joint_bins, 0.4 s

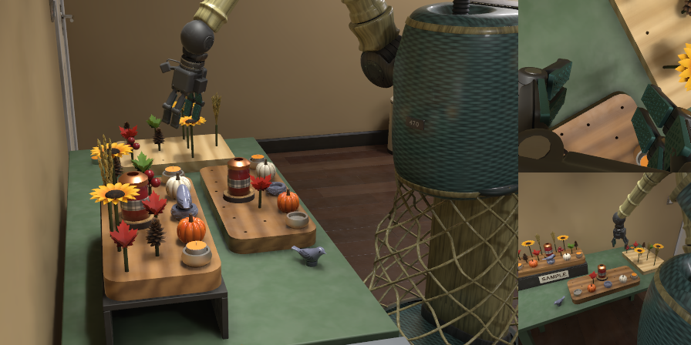R joints 157 12 -10 116 -34 -35 84, 657 -431 208, 10 -24 -96, -94 -34 -1, 80. Torso joints 554. Camera 1636 1153 746, -58 -73 -35, -78 62 0

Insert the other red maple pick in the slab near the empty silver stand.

123 152 109 107 119 122 110 183 128
